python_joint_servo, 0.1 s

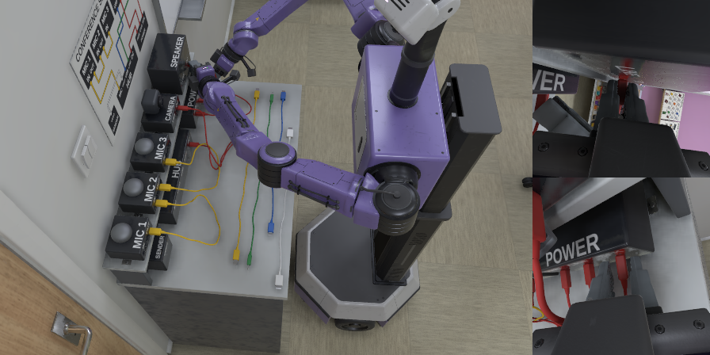R joints 118 70 35 104 92 18 -148, 581 -326 57, 61 35 -71, -2 -89 -45, 23. L joints 83 -19 70 42 -14 4 12, 615 -317 148, 50 -82 -27, 0 -31 95, 11. Torso joints 723. Base. Camera 308 730 1271, 4 -50 -86, -100 -6 -1
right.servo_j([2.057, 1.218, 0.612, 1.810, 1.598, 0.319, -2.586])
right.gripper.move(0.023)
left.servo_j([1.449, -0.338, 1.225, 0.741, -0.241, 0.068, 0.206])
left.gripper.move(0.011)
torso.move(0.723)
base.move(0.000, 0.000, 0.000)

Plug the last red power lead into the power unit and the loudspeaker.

right.servo_j([2.061, 1.220, 0.610, 1.814, 1.591, 0.320, -2.580])
left.servo_j([1.456, -0.329, 1.218, 0.763, -0.238, 0.079, 0.207])
left.gripper.move(0.000)
base.move(0.000, 0.000, -0.001)
